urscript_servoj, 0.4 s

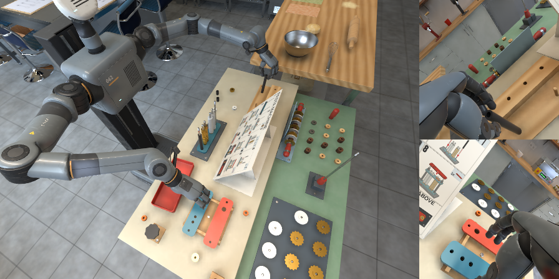R joints 80 84 -93 114 58 -46 65, 624 -280 133, 0 -1 -100, 100 0 0, 70, tips 17 3 124, 28 90 125, 6 90 124, -16 90 121. L joints 45 78 -43 80 83 -52 4, 665 482 134, -1 1 -100, -99 12 1, 21, tips 17 -28 124, 25 -65 125, 6 -66 124, -14 -66 121. Torso joints 609. Base. Camera 799 -430 857, -27 46 -85, 89 44 -5
servoj([1.3985, 1.4714, -1.6249, 1.9901, 1.0104, -0.8076, 1.1300]) # right
rq_move(69) # right
set_thumb([0.017, 0.003, 0.124]) # right
set_index([0.028, 0.090, 0.125]) # right
set_middle([0.006, 0.090, 0.124]) # right
set_ring([-0.016, 0.090, 0.121]) # right
servoj([0.7790, 1.3529, -0.7433, 1.3922, 1.4436, -0.9142, 0.0743]) # left
rq_move(199) # left
set_thumb([0.017, -0.028, 0.124]) # left
set_index([0.025, -0.065, 0.125]) # left
set_middle([0.006, -0.066, 0.124]) # left
set_ring([-0.014, -0.066, 0.121]) # left
set_torso([0.609])
set_base([0.000, 0.000, 0.0000])

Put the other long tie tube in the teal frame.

set_thumb([0.017, 0.004, 0.124]) # right
set_ring([-0.017, 0.091, 0.121]) # right
servoj([0.7744, 1.3570, -0.7653, 1.3970, 1.4430, -0.8822, 0.0903]) # left
rq_move(236) # left
set_thumb([0.017, -0.034, 0.124]) # left
set_index([0.024, -0.055, 0.125]) # left
set_middle([0.006, -0.058, 0.124]) # left
set_ring([-0.014, -0.058, 0.121]) # left
set_base([0.000, 0.000, 0.0001])
